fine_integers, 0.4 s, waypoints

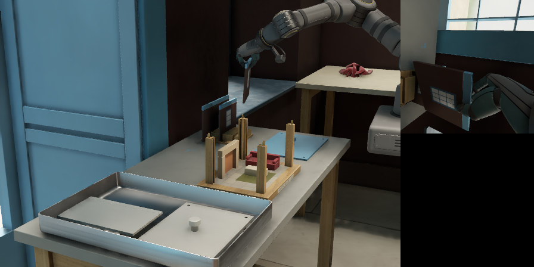R 567 79 274, 22 -69 -69, 96 29 2, 1, tips 13 31 104, 17 45 105, 4 45 105. Base. Camera 38 1675 538, 38 -88 -28, -92 -40 0
56684,7852,27378,14473,19346,-5986,132,1314,3101,10423,1714,4525,10512,379,4460,10545,0,0,0

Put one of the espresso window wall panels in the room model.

51268,15266,29652,8395,21587,-3450,30,1387,4099,10050,1679,3828,10233,397,4010,10340,-3,-21,0
